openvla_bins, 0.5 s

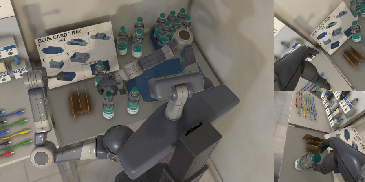R -142 10 1671, -6 54 84, -98 -18 4, 42, tips 15 18 124, 24 75 126, 6 75 125, -10 40 66, -22 39 59. L -412 -28 1517, -7 54 84, 19 83 -52, 96, tips 15 12 123, 21 -106 124, 4 -106 125, -13 -107 122, -28 -104 102. Base. Camera 1635, 7 -54 -84

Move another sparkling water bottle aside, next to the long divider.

128 134 136 128 128 128 89 128 132 128 128 124 128 128 125 128 128 128 128 128 128 128 128 128 128 128 128 128 255 128 128 128 128 128 128 128 128 128 128 128 128 128 128 128 128 128 128
